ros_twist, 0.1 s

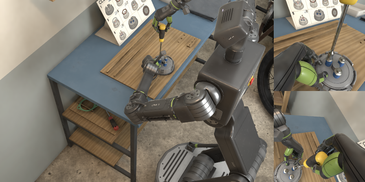R 447 -214 282, -1 2 -100, 75 67 0, 23, tips 16 26 124, 21 65 125, 4 63 125, -13 59 122, -28 61 110. L 442 -182 56, -21 -61 -76, -94 33 -1, 10, tips 19 -28 124, 17 -63 125, 7 -44 73, -10 -41 65, -21 -39 59. Base. Camera -167 980 1434, 34 -53 -78, -84 -55 1

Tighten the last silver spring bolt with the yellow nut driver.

right_twist: {linear: {x: -0.001, y: 0.004, z: -0.014}, angular: {x: -0.01, y: 0.03, z: 0.29}}
right_gripper: {position: 0.009}
right_thumb: {thumb_x: 0.000, thumb_y: 0.000, thumb_z: 0.000}
right_index: {index_x: 0.000, index_y: 0.000, index_z: 0.000}
right_middle: {middle_x: 0.000, middle_y: 0.000, middle_z: 0.000}
right_ring: {ring_x: 0.000, ring_y: 0.000, ring_z: 0.000}
right_little: {little_x: 0.000, little_y: 0.000, little_z: 0.000}
left_twist: {linear: {x: 0.000, y: 0.000, z: 0.000}, angular: {x: 0.00, y: 0.00, z: 0.00}}
left_gripper: {position: 0.013}
left_thumb: {thumb_x: 0.000, thumb_y: 0.000, thumb_z: 0.000}
left_index: {index_x: 0.000, index_y: 0.000, index_z: 0.000}
left_middle: {middle_x: 0.000, middle_y: 0.000, middle_z: 0.000}
left_ring: {ring_x: 0.000, ring_y: 0.000, ring_z: 0.000}
left_little: {little_x: 0.000, little_y: 0.000, little_z: 0.000}
cmd_vel: {linear: {x: 0.000, y: 0.000}, angular: {z: 0.00}}
